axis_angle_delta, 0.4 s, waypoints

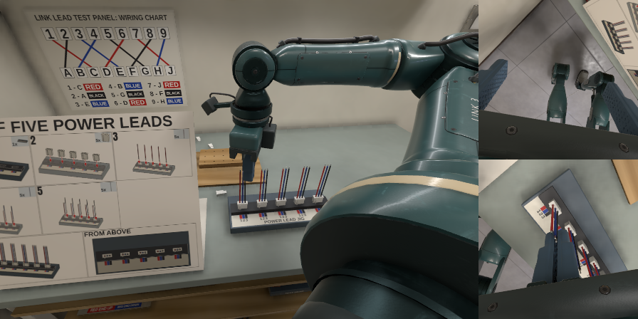R 323 -299 135, 1 0 -100, 53 -85 1, 1. L 459 233 269, 0 0 -100, 0 -100 0, 110. Base. Head -43 35. Camera 93 -59 404, 60 -56 -57, -68 -73 0

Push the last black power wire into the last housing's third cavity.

right position: -0.1 -0.1 0.3; rotation: -0.05 1.00 -0.05 0.5; gripper: 0.0
left position: 0.1 -0.1 0.0; rotation: 0.60 0.79 -0.12 0.1
